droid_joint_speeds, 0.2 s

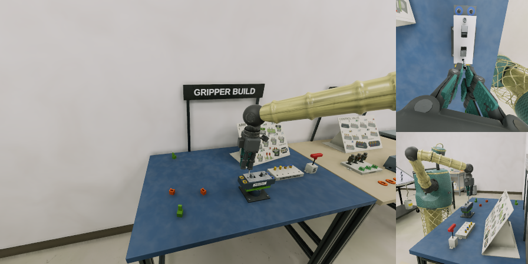R joints 152 40 34 115 -52 -69 -41, 636 -240 187, 0 0 -100, -100 8 0, 9. Torso joints 524. Base. Camera 143 -4 559, 92 -3 -39, -3 -100 0

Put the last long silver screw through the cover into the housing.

[-0.03, -0.01, 0.00, -0.01, -0.01, 0.02, 0.00, 1.00, 0.000, 0.000, 0.000, 0.00]
